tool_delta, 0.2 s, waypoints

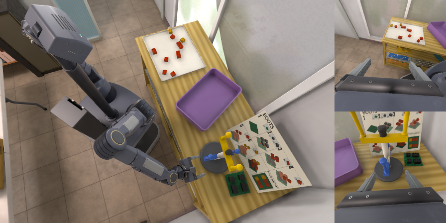R 199 958 53, 79 57 24, 30 -1 -95, 82. L -548 839 810, 67 62 41, 52 0 -86, 110. Base. Camera 1156, 2 94 35, 100 -2 0

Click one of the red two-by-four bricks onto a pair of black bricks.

R533432493505502497500 L500500500500500500500 B500500500
